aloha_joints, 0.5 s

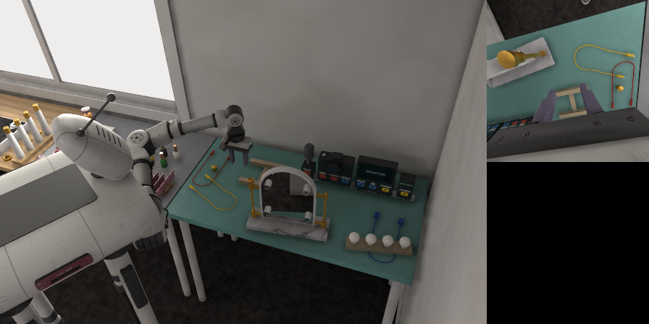R joints -71 103 81 98 75 97 120, 715 177 245, -1 -1 -100, -53 85 0, 46. Torso joints 613. Base. Camera 17 -985 1415, 40 64 -66, 81 -58 -8
[-1.238, 1.796, 1.422, 1.704, 1.312, 1.687, 2.089, 0.41, 0.613, 0.000, 0.000, 0.000]

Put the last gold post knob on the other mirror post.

[-1.278, 1.750, 1.595, 1.482, 1.370, 1.578, 1.311, 0.41, 0.613, 0.000, 0.000, 0.000]
